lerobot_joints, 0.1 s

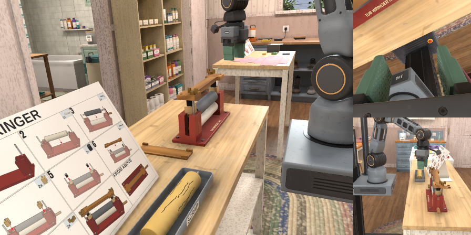R joints 35 9 105 0 67 -16, 392 -229 262, 0 0 -100, -32 -95 0, 60. Torso joints 480. Base. Camera 145 838 420, 40 -85 -34, -91 -40 -6
{"j1.pos": 34.7, "j2.pos": 8.6, "j3.pos": 104.8, "j4.pos": -0.2, "j5.pos": 66.8, "j6.pos": -15.9, "grip.pos": 64, "t1.pos": 479.6, "forward.pos": 0.0, "left.pos": 0.0, "turn_left.pos": 0.0}

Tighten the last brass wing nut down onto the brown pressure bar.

{"done": true}
